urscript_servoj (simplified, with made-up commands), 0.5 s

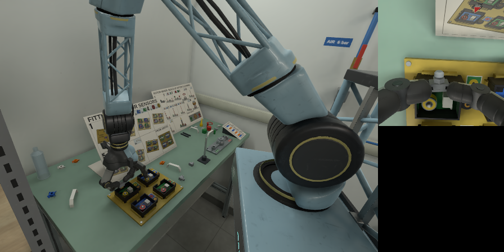R joints 4 42 -14 125 37 13 66, 567 -152 48, 5 -4 -100, -44 -90 2, 16, tips 0 -23 158, 30 99 175, 0 17 161, -30 95 176. Torso joints 634. Base. Camera 250 362 584, 12 -89 -43, -98 -17 8
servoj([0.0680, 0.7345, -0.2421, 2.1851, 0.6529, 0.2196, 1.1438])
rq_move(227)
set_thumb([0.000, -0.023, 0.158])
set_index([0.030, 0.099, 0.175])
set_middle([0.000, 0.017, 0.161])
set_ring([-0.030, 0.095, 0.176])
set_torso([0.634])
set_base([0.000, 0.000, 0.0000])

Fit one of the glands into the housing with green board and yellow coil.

servoj([0.0535, 0.7214, -0.2593, 2.1871, 0.6471, 0.2362, 1.1508])
rq_move(252)
set_thumb([0.000, -0.019, 0.157])
set_middle([0.000, 0.009, 0.157])
set_base([0.000, 0.000, 0.0001])
